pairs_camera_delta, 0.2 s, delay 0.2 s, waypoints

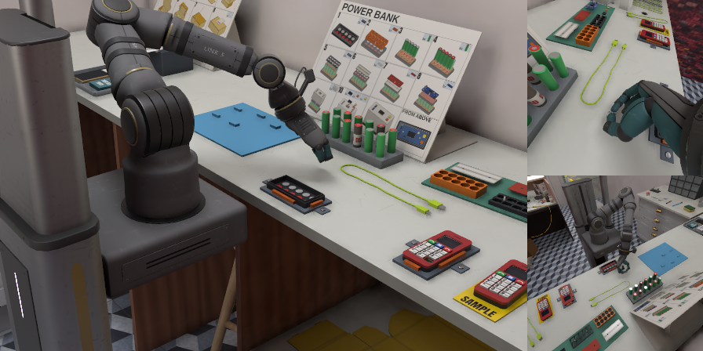R 121 -41 1470, 26 57 78, 49 62 -62, 1, tips 15 28 91, 16 46 92, 6 37 57. Base. Camera 640, 0 -90 -44

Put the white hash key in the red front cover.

position x=+29 y=+31 z=-63 rotation rx=-0.6 ry=+14.7 rz=+7.5 grip=+1 thumb thumb_x=+0 thumb_y=+3 thumb_z=-2 index index_x=+1 index_y=-4 index_z=-2 middle middle_x=+0 middle_y=+0 middle_z=+0 | base forward=+0 left=+0 turn_left=+0.0
